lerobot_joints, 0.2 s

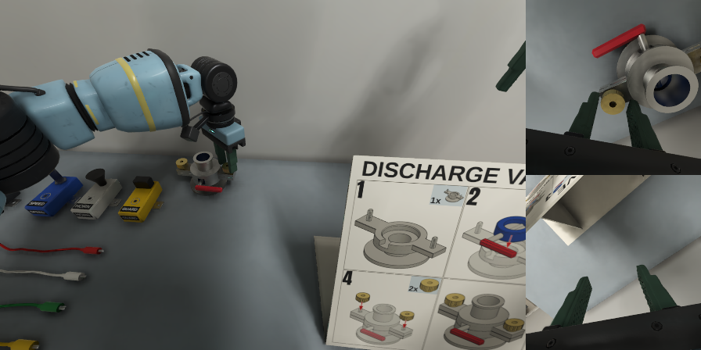R joints 156 47 -95 74 -73 115 -124, 536 -366 316, 0 0 -100, 44 90 0, 60. L joints 129 19 -96 69 98 -89 5, 622 120 78, 0 -1 -100, 69 72 -1, 37. Torso joints 335. Base. Camera 220 5 421, 73 4 -69, 6 -100 0
{"right_j1.pos": 156.0, "right_j2.pos": 47.1, "right_j3.pos": -95.3, "right_j4.pos": 73.6, "right_j5.pos": -72.5, "right_j6.pos": 115.2, "right_j7.pos": -124.3, "right_grip.pos": 54, "left_j1.pos": 129.4, "left_j2.pos": 19.4, "left_j3.pos": -96.0, "left_j4.pos": 68.7, "left_j5.pos": 98.2, "left_j6.pos": -88.9, "left_j7.pos": 5.2, "left_grip.pos": 33, "t1.pos": 335.4, "forward.pos": 0.0, "left.pos": 0.0, "turn_left.pos": 0.0}

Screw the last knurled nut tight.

{"right_j1.pos": 156.3, "right_j2.pos": 47.0, "right_j3.pos": -95.2, "right_j4.pos": 73.4, "right_j5.pos": -72.5, "right_j6.pos": 115.4, "right_j7.pos": -124.4, "right_grip.pos": 54, "left_j1.pos": 130.5, "left_j2.pos": 19.5, "left_j3.pos": -97.5, "left_j4.pos": 69.1, "left_j5.pos": 99.3, "left_j6.pos": -88.0, "left_j7.pos": 33.2, "left_grip.pos": 33, "t1.pos": 333.4, "forward.pos": 0.0, "left.pos": 0.0, "turn_left.pos": 0.0}
